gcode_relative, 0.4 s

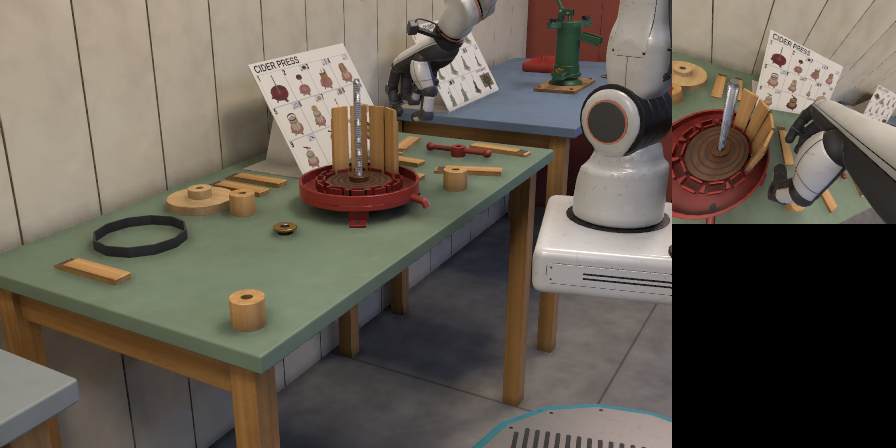R 496 -239 930, 10 7 -99, 72 -69 3, 28, tips 23 32 155, 23 101 157, 9 62 105, -14 57 94, -30 56 85. Base. Camera 92 1375 1302, 32 -89 -34, -95 -32 -3

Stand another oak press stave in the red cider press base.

G91 G1 X-14.4 Y-27.1 Z34.1 A0.3 B1.6 C-3.7 S27.5
